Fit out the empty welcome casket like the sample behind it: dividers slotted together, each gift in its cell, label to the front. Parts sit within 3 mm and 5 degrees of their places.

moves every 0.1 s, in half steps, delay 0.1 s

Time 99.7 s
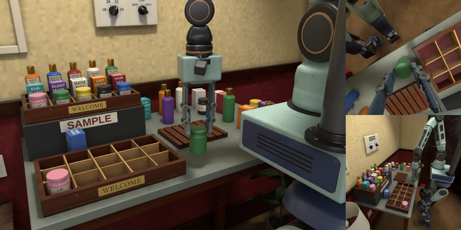C519 R515565424500600501402500482044e563423412

R432496493500572500500
R421500488500588500500
R417500482500594502500
R418500480502596502500
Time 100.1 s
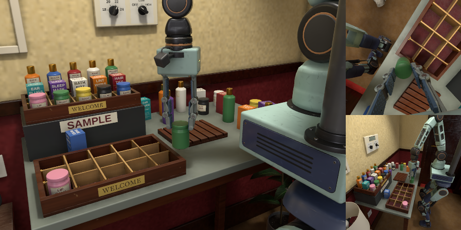C519 R500564422501600500408501539044e552426415

R418500478502596502500
R420500474500596502500
R425500468500598502500
R427498464500598502500
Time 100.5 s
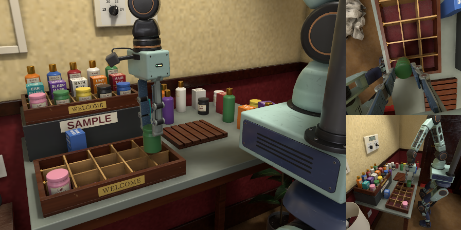C519 R482564417500600500458500591044e539430412

R428498460500598502500
R430500459500596502500
R432500453500594502500
R435500447500594500500
